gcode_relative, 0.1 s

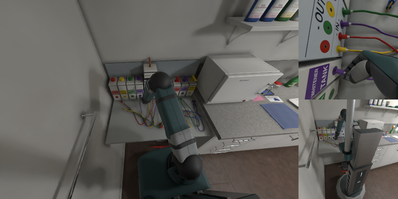R 684 135 902, 74 54 -39, -5 -54 -84, 0, tips 14 37 124, 16 57 126, 6 44 74. Base. Head -10 49. Camera 16 160 1661, 64 -11 -76, -17 -99 0

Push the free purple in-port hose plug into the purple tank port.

G91 G1 X1.7 Y0.3 Z0.4
